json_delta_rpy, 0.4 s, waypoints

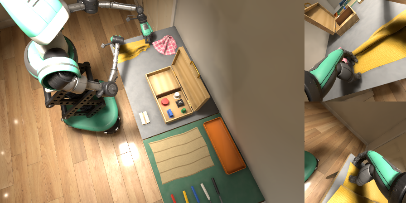R 381 140 15, 2 0 -100, -5 100 0, 38, tips 15 18 124, 24 72 126, 6 69 126, -10 40 66, -21 39 60. L 613 133 15, 1 -1 -100, -10 99 -1, 34, tips 15 -23 125, 24 -74 126, 6 -70 125, -10 -40 67, -22 -39 60. Base. Camera 312 -826 1230, 13 35 -93, 94 -34 0

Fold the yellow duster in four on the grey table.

{"right": {"position": {"x": 0.4, "y": -0.3, "z": -3.3}, "rotation": {"roll": -0.1, "pitch": 0.1, "yaw": 0.0}, "grip": 0.20, "thumb": {"thumb_x": 0.2, "thumb_y": 0.4, "thumb_z": 0.0}, "index": {"index_x": 0.1, "index_y": -8.1, "index_z": 0.3}, "middle": {"middle_x": 0.0, "middle_y": -9.7, "middle_z": 0.0}, "ring": {"ring_x": -0.1, "ring_y": 0.1, "ring_z": -0.7}, "little": {"little_x": 0.5, "little_y": 0.7, "little_z": -0.3}}, "left": {"position": {"x": -0.4, "y": 1.5, "z": -4.5}, "rotation": {"roll": 0.3, "pitch": 0.2, "yaw": 0.0}, "grip": 0.28, "thumb": {"thumb_x": 0.0, "thumb_y": -5.5, "thumb_z": -0.5}, "index": {"index_x": 0.1, "index_y": -0.7, "index_z": -1.0}, "middle": {"middle_x": 0.5, "middle_y": 4.1, "middle_z": 0.1}, "ring": {"ring_x": -0.1, "ring_y": -0.8, "ring_z": -0.4}, "little": {"little_x": 0.9, "little_y": 0.0, "little_z": -0.3}}, "base": {"forward": 0.0, "left": 0.1, "turn_left": 0.0}}
